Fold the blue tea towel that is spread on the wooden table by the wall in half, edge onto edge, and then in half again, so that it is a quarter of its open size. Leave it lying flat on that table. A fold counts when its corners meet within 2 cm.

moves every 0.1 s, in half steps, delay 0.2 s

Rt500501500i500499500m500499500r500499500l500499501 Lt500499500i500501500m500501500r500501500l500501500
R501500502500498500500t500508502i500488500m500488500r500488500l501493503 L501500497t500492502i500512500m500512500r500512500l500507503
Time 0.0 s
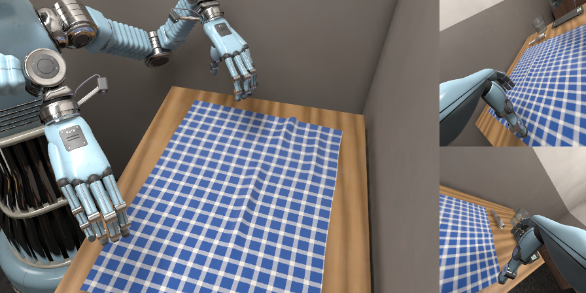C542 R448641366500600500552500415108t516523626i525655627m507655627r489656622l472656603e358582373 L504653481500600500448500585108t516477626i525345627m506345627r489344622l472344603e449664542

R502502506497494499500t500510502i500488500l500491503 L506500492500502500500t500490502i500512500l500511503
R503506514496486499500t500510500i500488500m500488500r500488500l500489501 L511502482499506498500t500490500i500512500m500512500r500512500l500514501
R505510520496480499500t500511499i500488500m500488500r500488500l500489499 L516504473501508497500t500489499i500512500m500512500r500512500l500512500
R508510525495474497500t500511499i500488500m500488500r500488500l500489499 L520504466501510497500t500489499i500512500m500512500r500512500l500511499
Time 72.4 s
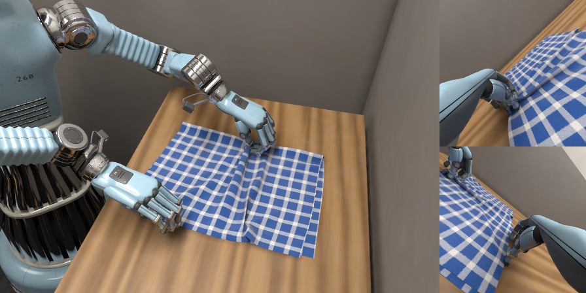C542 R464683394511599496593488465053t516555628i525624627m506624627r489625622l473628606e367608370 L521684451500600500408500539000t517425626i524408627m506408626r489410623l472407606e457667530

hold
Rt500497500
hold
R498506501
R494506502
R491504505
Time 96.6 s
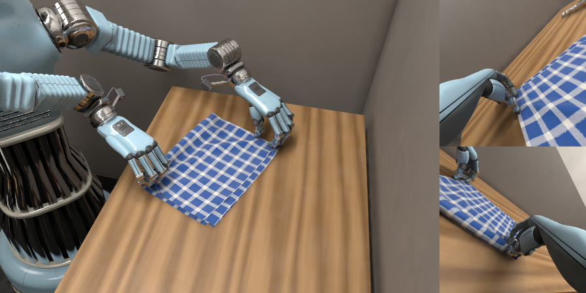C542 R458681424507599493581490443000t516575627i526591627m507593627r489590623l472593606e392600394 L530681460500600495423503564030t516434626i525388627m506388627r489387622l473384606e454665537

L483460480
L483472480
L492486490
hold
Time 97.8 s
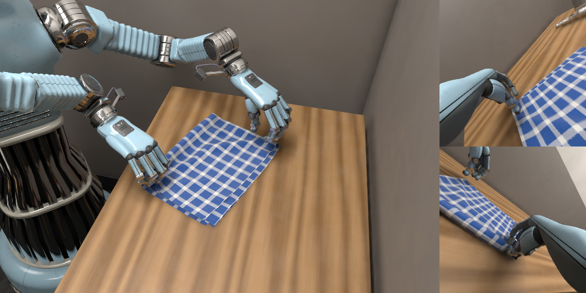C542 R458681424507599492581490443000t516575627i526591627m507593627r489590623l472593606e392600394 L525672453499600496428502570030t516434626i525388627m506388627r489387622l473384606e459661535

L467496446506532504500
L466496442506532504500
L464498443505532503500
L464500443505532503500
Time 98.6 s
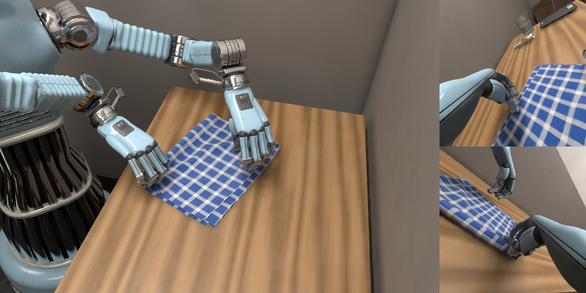C542 R458681424507599492581490442000t516575627i526591627m507593627r489590623l472593606e392600394 L508673427494599508472490596030t516434626i525388627m506388627r489387622l473384606e472654521

L454512444506532500500
L452512447506532500500
L453512448505530503500
L454514452504526501500
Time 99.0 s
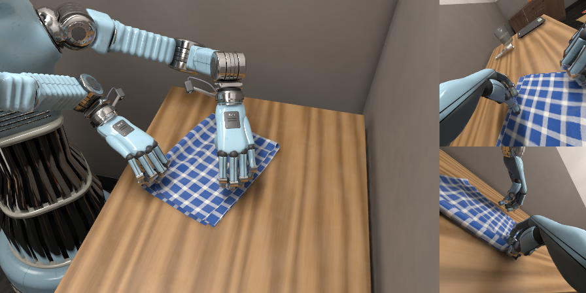C542 R458681424507599492581490442000t516575627i526591627m507593627r489590623l472593606e392600394 L499675417496599514494485599030t516434626i525388627m506388627r489387622l473384606e476652511

L461512460504522501500
L468510469504520499500
L477506476502516499500
L484504484500510500500
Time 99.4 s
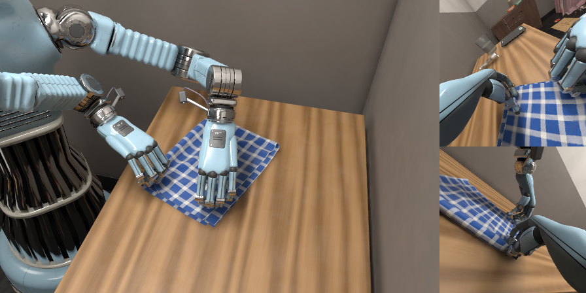C542 R458681424507599492581490442000t516575627i526591627m507593627r489590623l472593606e392600394 L491678408499598519512481598030t516434626i525388627m506388627r489387622l473384606e479653501

L490502491
hold
hold
L498500501
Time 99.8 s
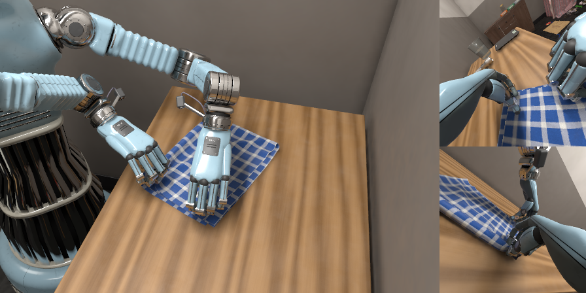C542 R458681424507599493581490443000t516575627i526591627m507593627r489590623l472593606e392600394 L489679405500598519516481597030t516434626i525388627m506388627r489387622l473384606e479653499

hold
L498504501501502496500
L498514501499502490500
L496518501498502488500
L496514499499502490500
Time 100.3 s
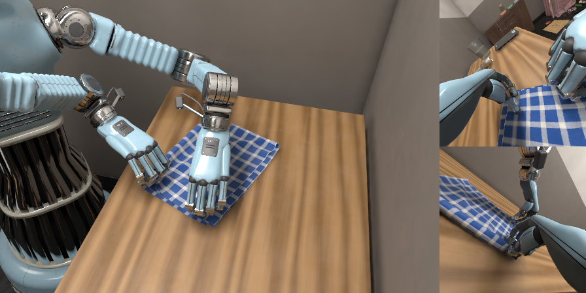C542 R458681424507599493581490443000t516575627i526591627m507593627r489590623l472593606e392600394 L489680405504598519516481597030t516434626i525388627m506388627r489387622l473384606e478654499

L499508498
L503504497
L507504496i500499501
L511504494500500500500
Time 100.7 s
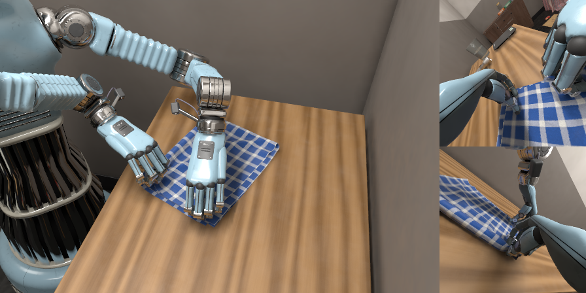C542 R458681424507599492581490443000t516575627i526591627m507593627r489590623l472593606e392600394 L489682405508598518516481597029t516434626i525389627m506388627r489387622l473384606e478654500

L511502494
L511502494i500498501m500499500
L512504492
L512504492i500497501
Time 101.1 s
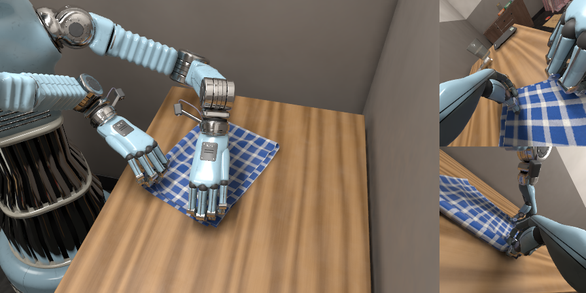C542 R458681424507599492581490442000t516575627i526591627m507593627r489591623l472593606e392600394 L491682403508598518517481597029t516434626i525389627m506388627r489387622l473384606e478654499

L509502495
Lm500499501
Li500496501
hold
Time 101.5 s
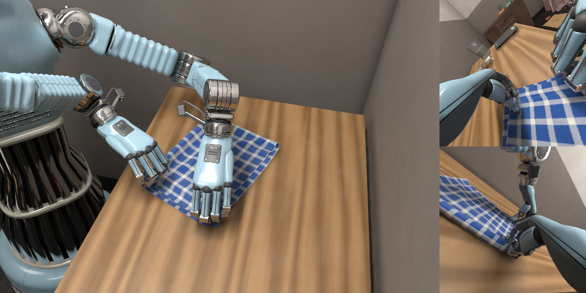C542 R458681424507599492581490442000t516575627i526591627m507593627r489591623l472593606e392600394 L492682403508598518517481597030t516434626i525389627m506388628r489387622l473384606e478654497

hold
L503504497
L507504496i500496501
L511504494
L511502494m500499500
L507496496i500496501
L501490497500502500500
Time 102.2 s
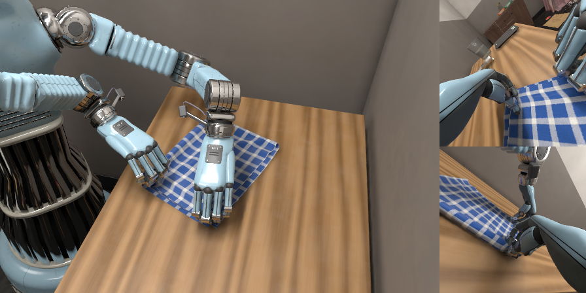C542 R458681424507599492581490442000t516575627i526591627m507593626r489591623l472593606e392600394 L493682402508598518517481597030t516434626i525388627m506387628r489387622l473384606e479654496

L492486501502512499500
L482484502504522499500m500501500
L471490501504528499500i500502500
L461494503504532499500i500503499
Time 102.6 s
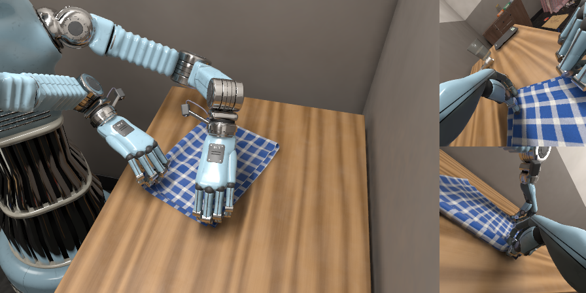C542 R458681424507599493581490443000t516575627i526591627m507593627r489591623l472593606e392600394 L493680402510598518523480595032t516434626i525385628m506387628r489387622l473384606e480652494

L458500506506532498500
L460504507504530499500
L468506507502524499500
L479506505500518500500
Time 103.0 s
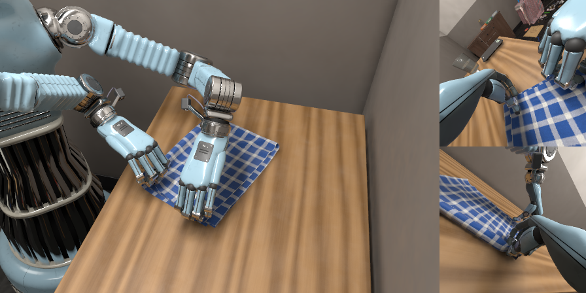C542 R458681424507599493581490443000t516575627i526591627m507593627r489591623l472593606e392600394 L484679403516597518547476585030t516434626i525387627m506388628r489387622l473384606e480651491

L489504504500510500500
hold
L498500501
hold
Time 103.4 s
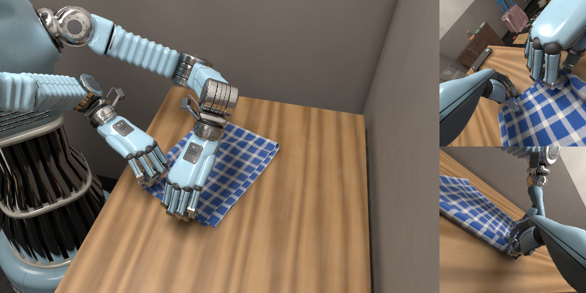C542 R458681424507599493581490443000t516575627i526591627m507593627r489591623l472593606e392600394 L481680403518597517554476581030t516434626i525387627m506388628r489387622l473384606e480652491

hold
L500500500
L500502500
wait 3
L496504501499502496500
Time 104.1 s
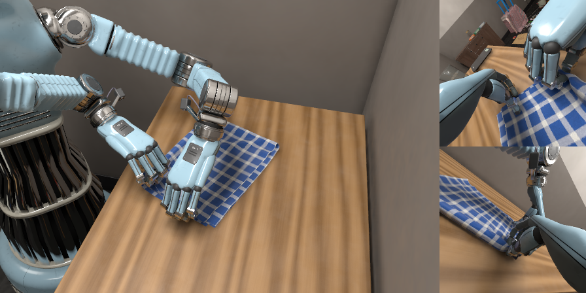C542 R458681424507599493581490443000t516575627i526591627m507593627r489591623l472593606e392600394 L481681403518597517554476581030t516434626i525387627m506388628r489387622l473384606e480652491

L495510504496502495500
L497512503
L500510500499500498500
L504506499
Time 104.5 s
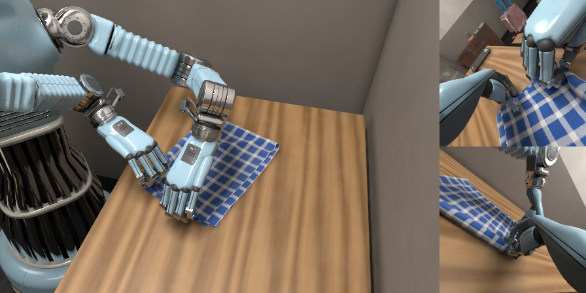C542 R458681424507599493581490443000t516575627i526591627m507593627r489591623l472593606e392600394 L480682404520597515554476581030t516434626i525388627m506388628r489387622l473384606e479653493

L508506497
L509506495i500499501
L511504494
L513504494
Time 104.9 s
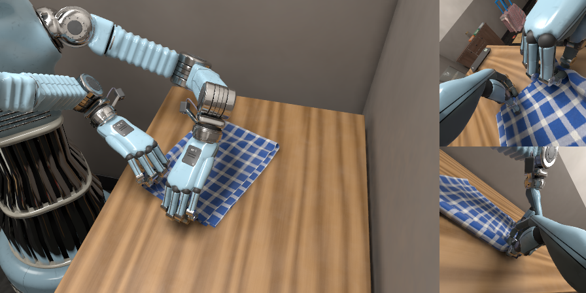C542 R458681424507599492581490443000t516575627i526591627m507593627r488591623l472593606e392600394 L481683403520597515554476581029t516434626i525389626m506388628r489387622l473384606e479653492

L515504493
L511498494i500497502
L506490498
L501482504
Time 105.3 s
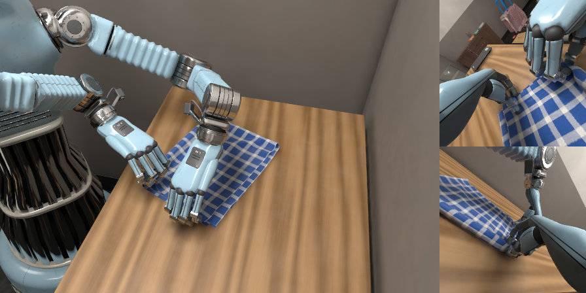C542 R458681424507599492581490443000t516575627i526591627m507593627r488592623l472593606e392600394 L484682402520597515554476581030t516434626i525388627m506388628r489387622l473384606e480652490

L497476505
L499484503i500501499
L500494500
hold
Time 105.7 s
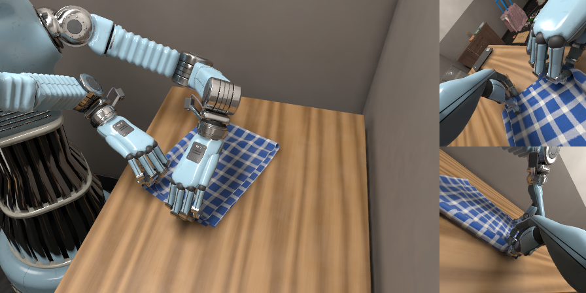C542 R458681424507599493581490443000t516575627i526591627m507593627r489591623l472593606e392600394 L484679402521597515554476581031t516434626i525387628m506388628r489387622l473384606e481650490

hold
L516500503501498504500
L535502503504498507500
L539508504503498508500
L533512504501498508500
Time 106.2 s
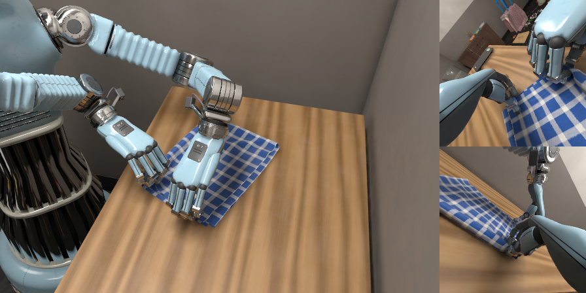C542 R458681424507599492581490443000t516575627i526591627m507593627r489591623l472593606e392600394 L488679403518597517554476581030t516434626i525388628m506388628r489387622l473384606e481649489

L520514504
L509514501
L500510500502500499500
L500504500
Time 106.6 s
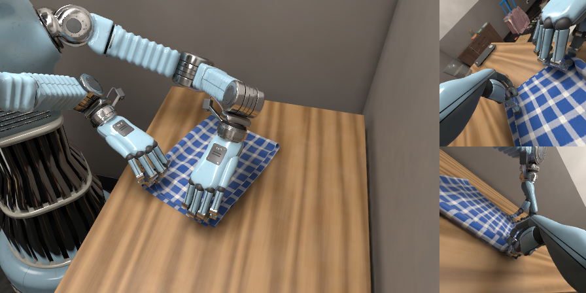C542 R458681424507599493581490443000t516575627i526591627m507593627r489591623l472593606e392600394 L492681403514598517554478581030t516434626i525388628m506388628r489387622l473384606e481650488

L504502499
L508502497
L509504497
L509502497m500499500
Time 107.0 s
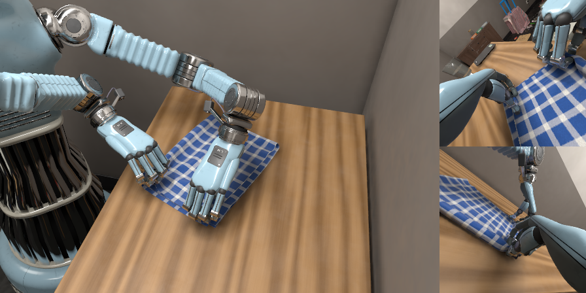C542 R458681424507599492581490443000t516575627i526591627m507593627r489591623l472593606e392600394 L493682403514597518554478581030t516434626i525388627m506388627r489387622l473384606e481649487

L511502496
L511502494
hold
hold
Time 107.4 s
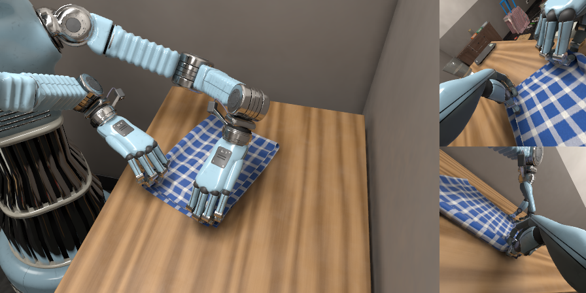C542 R458681424507599492581490442000t516575627i526591627m507593627r489591623l472593606e392600394 L495682402514597518554478581030t516434626i525388627m507388627r489387622l473384606e481649485

hold
Rt501515494i497493497m499497499r500502500l500502500
Rt501503499i500506500m500508501r500511501l499512502
Rt501494501i500518501m500518501r500521500l499518501
Rt501489501i500521501l501521499 Li499499500
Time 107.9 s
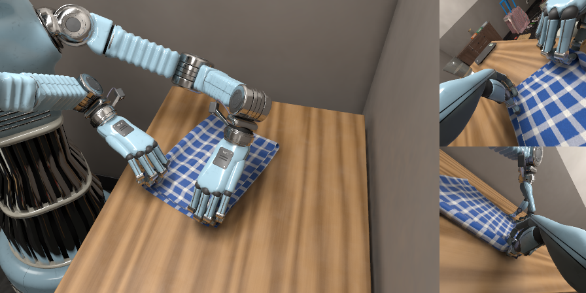C542 R458681424507599492581490443001t516576627i525593627m506595627r488594623l472597607e392600394 L495682402514597518554478581030t516434626i525388627m507388627r489387622l473384606e481649485

Rt500488501i500521500m500515500r500512500l501515499
Rt499491501i499511500m500509500r500509499l501510499
Rt499490501 Li500499501
Rt500496500
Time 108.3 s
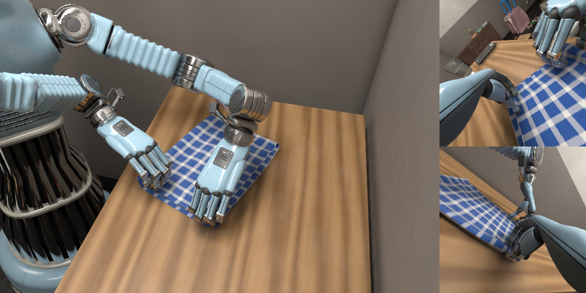C542 R458682424507600493581490443034t516565628i525617627m507615627r488614623l472619607e392600394 L495682402514597518554478581030t516434626i524388627m507388627r489387622l473384606e481649485

Rt500498498
Rt501503498
Rt500502499
Li501499500
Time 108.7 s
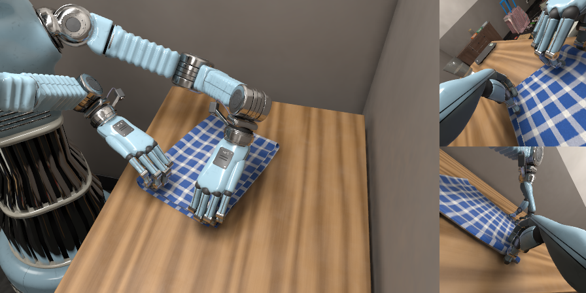C542 R458682424507599493581490443041t516560628i525618628m507617628r488618622l472621606e392600394 L495682402514597518554478581030t516434626i524388627m507388627r489387622l473384606e481649485

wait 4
R496500501
R493500504500498500500
R490500508501496502500
R485500511501494504500
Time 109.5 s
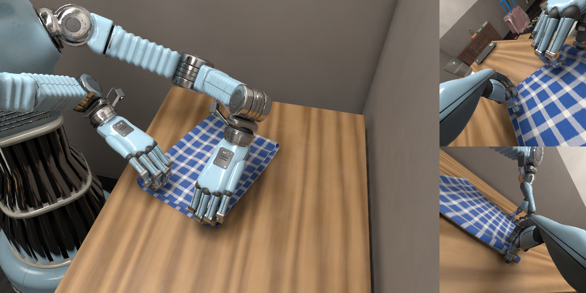C542 R457682425507600493582490443040t516561627i524618628m507617628r488618622l472621606e392600393 L495682402514597518554478581030t516434626i525388627m507388627r489387622l473384606e481649485

R480500515503494503500 Li500498501
R478500516503494503500
R479502513501494504500
R483500512501494502500
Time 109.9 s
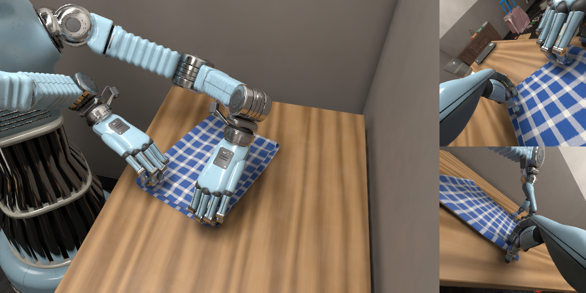C542 R454682427505600494584493446040t516561627i524618628m507617628r488618622l472621606e391599393 L495682402514597518554478581030t516434626i525388627m507388627r489387622l473384606e481649485

R490496508501496502500
R496490501
R501480497
R507468496
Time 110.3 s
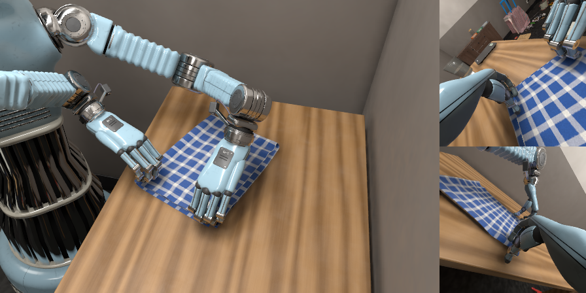C542 R451681430503600495586494449040t516561627i524618628m507617628r488618622l472621606e391597392 L495682402514597518554478581030t516434626i525388628m507388627r489387622l473384606e481649485

R519464487503500503500
R537470473508502510500
R548484467511504513500 Li500499500
R546504467513506513500 L501504502
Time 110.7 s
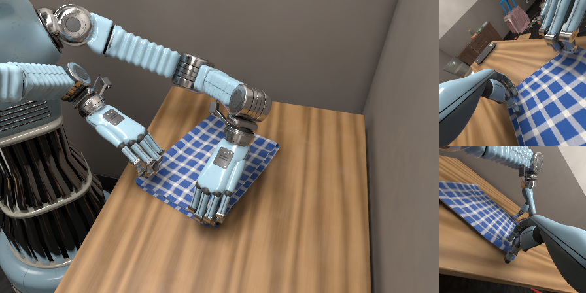C542 R454675427501600497586497449040t516561627i524618628m507617628r488618622l472621606e388592390 L495682402514597518554478581030t516434626i525388628m507387627r489387622l473384606e481649485

R539516472510506511500
R530520477508504510500
R520518485506502506500
R511512490
